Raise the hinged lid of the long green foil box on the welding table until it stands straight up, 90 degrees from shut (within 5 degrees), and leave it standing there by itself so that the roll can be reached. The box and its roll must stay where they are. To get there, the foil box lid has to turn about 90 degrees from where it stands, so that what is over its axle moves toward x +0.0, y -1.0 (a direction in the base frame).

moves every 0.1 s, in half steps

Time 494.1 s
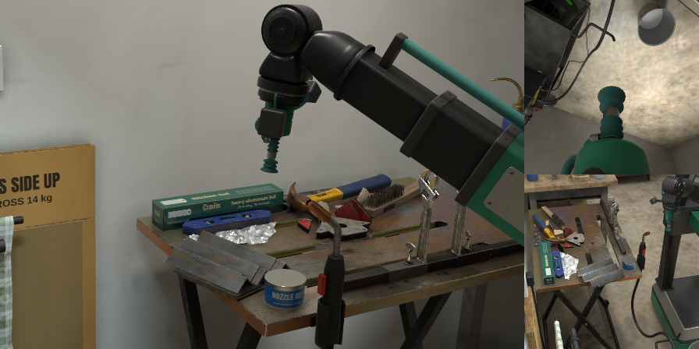C518 R507588536490599493596508473040e532551529

hold
R500502518502498502500
R500504544504496504500
R501508572507490505500
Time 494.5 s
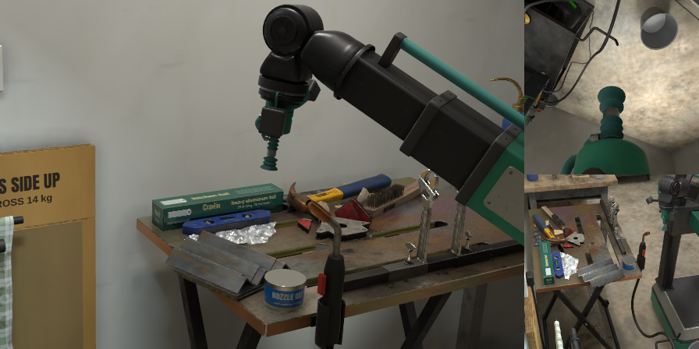C518 R507588542488599495596510476040e532551532

R501512592509482507500
R502516604513476507500
R503518606515472509500
R502518604519468508500
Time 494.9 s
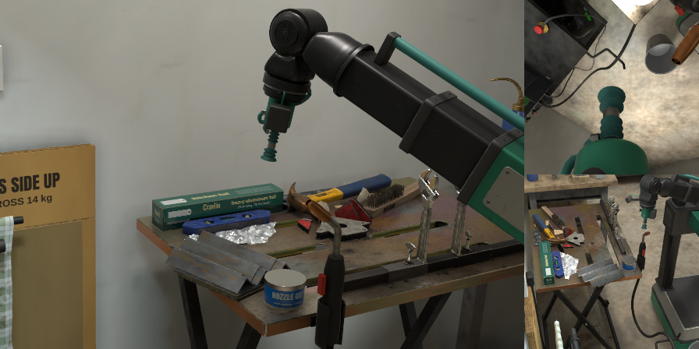C518 R507592565483598501598517495040e534554549

R504520602521466506500
R505522606523462506500
R505524606527458505500
R506528604530454503500
